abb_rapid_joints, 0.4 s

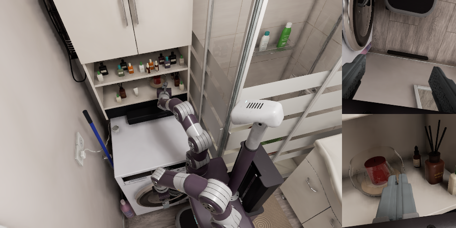R joints 74 -2 52 79 -130 39 -37, 109 -759 1093, -23 -95 -19, -97 24 0, 3. L joints -48 11 -1 117 0 53 48, 281 -56 1000, 0 0 -100, 0 100 0, 94. Torso joints 630. Camera 293 330 2062, -13 -64 -76, -97 24 -4
T_ROB_R: MoveAbsJ [74.3,-1.6,52.3,79.3,-129.7,38.9,-37.1], vmax, fine, tool0;
T_ROB_R: g_MoveTo 2.7;
T_ROB_L: MoveAbsJ [-47.8,11.2,-1.3,117.4,0.0,52.7,47.8], vmax, fine, tool0;
T_ROB_L: g_MoveTo 94.0;
Set_torso [630.0];

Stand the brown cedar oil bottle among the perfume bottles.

T_ROB_R: MoveAbsJ [75.9,5.2,55.9,74.5,-132.1,45.7,-31.9], vmax, fine, tool0;
T_ROB_R: g_MoveTo 6.3;
T_ROB_L: MoveAbsJ [-47.8,11.1,-1.3,117.5,0.0,52.7,47.7], vmax, fine, tool0;
